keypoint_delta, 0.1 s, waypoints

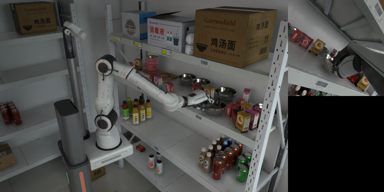R 363 711 1321, 58 76 29, 67 -65 34, 7, tips 21 54 177, 34 84 178, 9 81 178, -14 58 94, -30 56 85. Camera 768, -1 43 90, 100 3 0

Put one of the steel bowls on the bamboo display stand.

R500500500506494502497503497t502513495i499493497m500492496r500500496l501500496
